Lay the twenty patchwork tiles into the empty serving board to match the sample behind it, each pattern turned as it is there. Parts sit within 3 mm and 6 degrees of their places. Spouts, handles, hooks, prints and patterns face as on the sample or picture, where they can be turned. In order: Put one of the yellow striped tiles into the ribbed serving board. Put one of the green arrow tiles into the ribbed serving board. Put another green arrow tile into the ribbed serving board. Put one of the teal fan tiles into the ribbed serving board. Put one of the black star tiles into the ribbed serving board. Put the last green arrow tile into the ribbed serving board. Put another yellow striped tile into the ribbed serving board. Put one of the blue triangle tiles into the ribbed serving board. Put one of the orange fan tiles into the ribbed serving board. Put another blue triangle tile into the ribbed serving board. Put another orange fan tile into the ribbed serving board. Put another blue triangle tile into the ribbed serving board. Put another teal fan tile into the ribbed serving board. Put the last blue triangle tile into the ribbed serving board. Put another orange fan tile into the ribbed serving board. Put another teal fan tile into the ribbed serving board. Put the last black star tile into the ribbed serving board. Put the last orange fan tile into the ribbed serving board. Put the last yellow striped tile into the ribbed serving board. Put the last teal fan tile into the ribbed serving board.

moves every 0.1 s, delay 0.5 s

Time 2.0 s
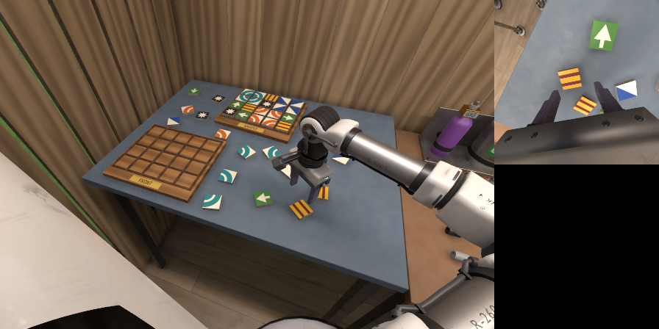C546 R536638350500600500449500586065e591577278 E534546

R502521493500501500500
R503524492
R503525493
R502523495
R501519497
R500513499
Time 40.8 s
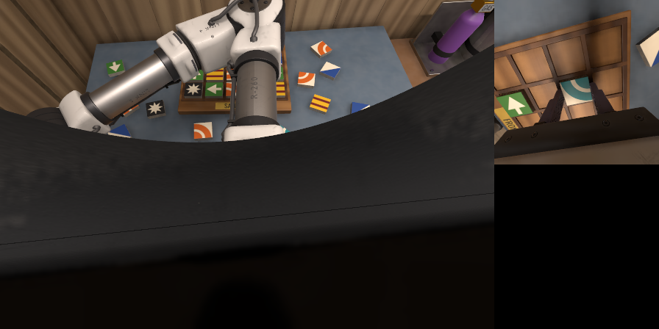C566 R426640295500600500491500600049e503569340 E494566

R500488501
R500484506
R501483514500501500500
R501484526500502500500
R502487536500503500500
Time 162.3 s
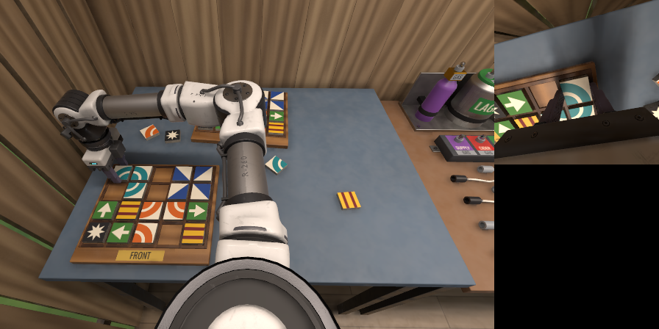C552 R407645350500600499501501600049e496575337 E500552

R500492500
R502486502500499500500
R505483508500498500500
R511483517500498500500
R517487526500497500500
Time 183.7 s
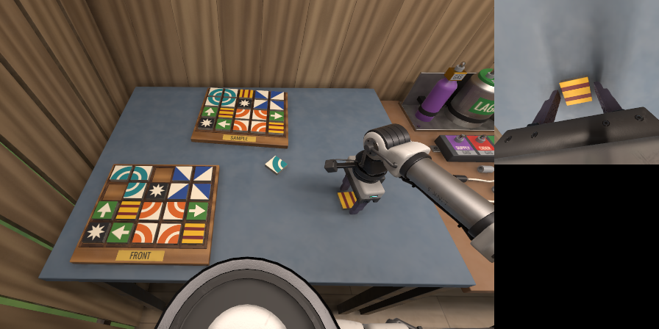C552 R568650330500600500491500600064e589575244 E500552

R500488500500500500490
R496480501e500494499
R490475502
R479477503
R468481505500501500500
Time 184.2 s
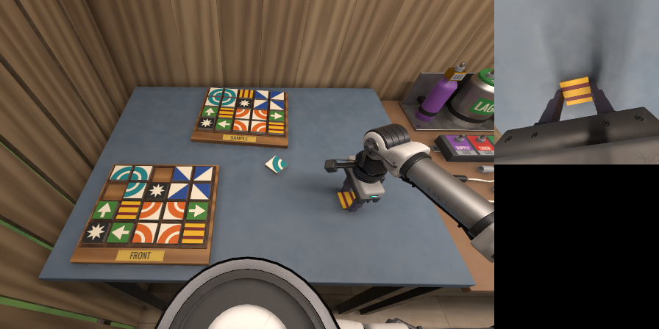C552 R568650330500600500491500600049e589575244 E500552

R458486506
R450490508500501500500
R445494508500501501500
R443497509500501501500
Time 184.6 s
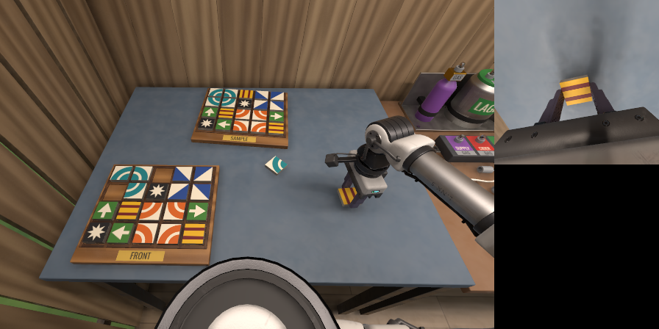C552 R565642331500600500491500600049e589572244 E500552

R443499509
R443500509500501500500
R443500508
R443500508500501501500
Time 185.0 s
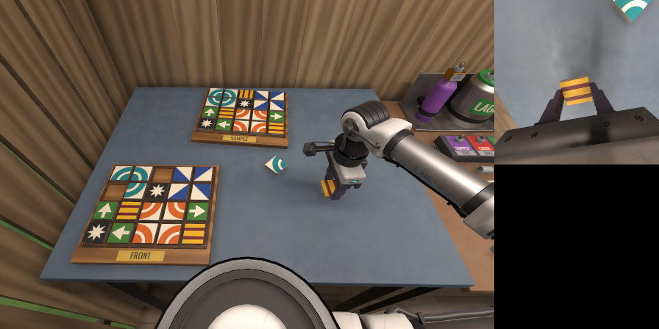C552 R548637333501600500493500600049e588569255 E500552

R443500508500501501500
R443500509501502501500e477502549
R443500509e474503549
R443499508e469503549
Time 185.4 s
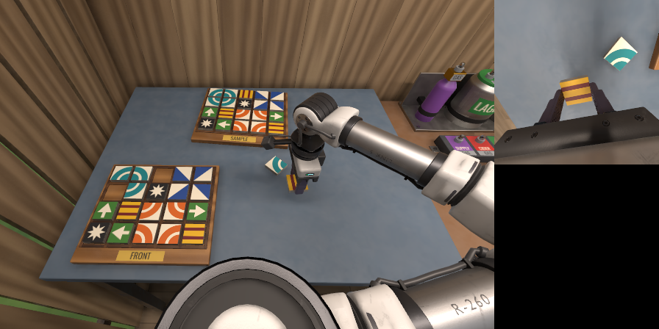C552 R525636336500600500494500600049e585568272 E500552

R443499508500501500500e466501548
R443500508
R444500509500501501500
R444499508500501501500
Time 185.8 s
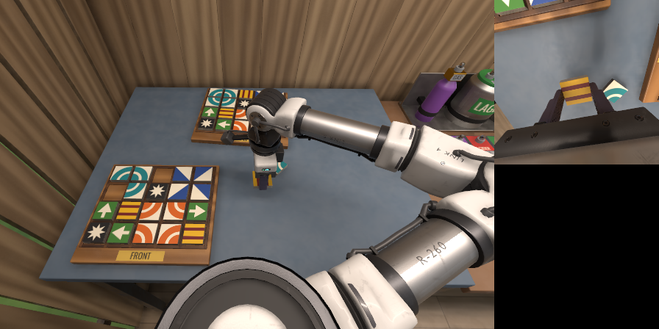C552 R505636339500600500496500600049e578568287 E500552

R443499508
R443499508501501500500
R445501508
R448502507500501501500
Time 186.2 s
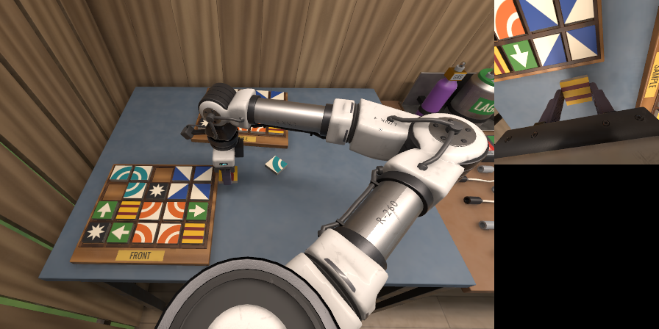C552 R480636343501600500497500600049e561568311 E500552

R455504506500501501500
R464505505
R475506504501501500500
R484507503
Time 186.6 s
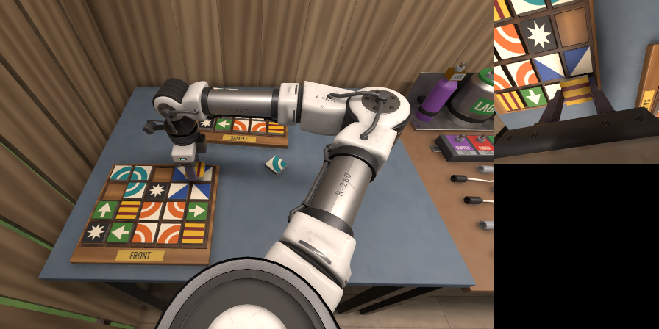C552 R460636346500600499499501600049e546568322 E500552

R492507502500501500500
R497506500
R500504500
R500502500
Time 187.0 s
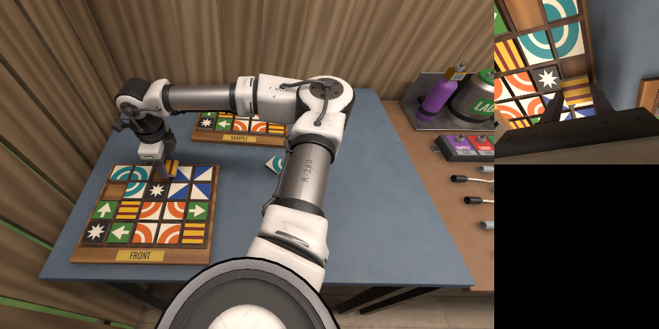C552 R440638348500600500500500600049e527570331 E500552

hold
hold
R500500500
hold
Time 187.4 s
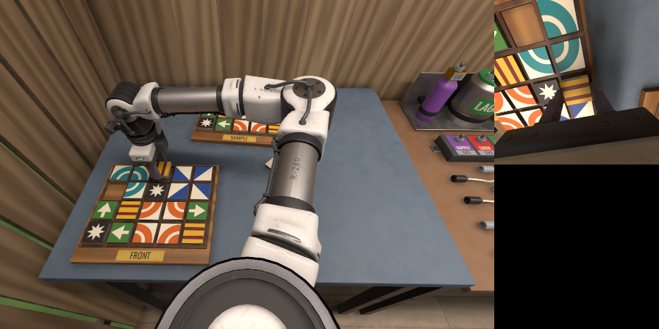C552 R437640349500600500501500600049e525571332 E500552

hold
R500503501
R499506502
R499508502
R500508500
R500507499
R500505499
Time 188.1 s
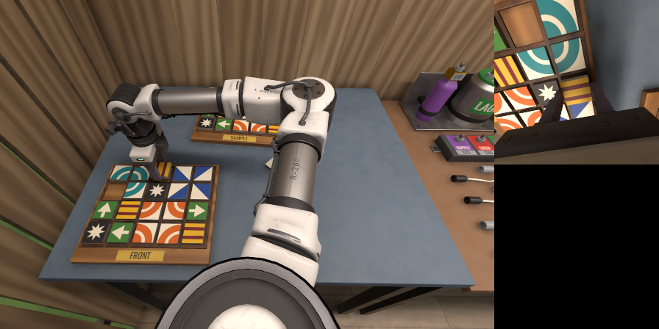C552 R437641349500600500501500600049e525571332 E500552

R500504500
R500504500
R500504500
hold
